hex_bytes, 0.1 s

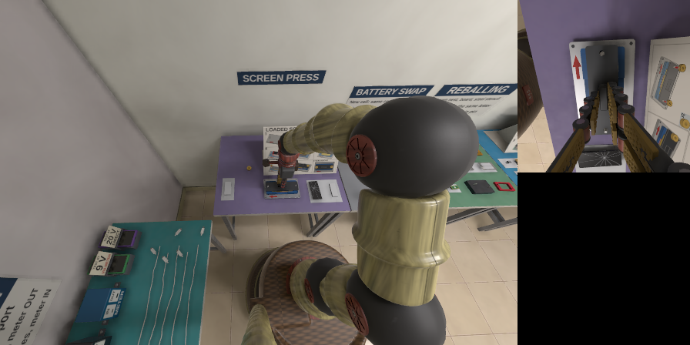R 109 742 404, 1 100 -1, -3 1 100, 13. Camera 1505, 0 85 53, 100 0 0

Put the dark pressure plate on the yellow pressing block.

7FE7FE807800800800D1F
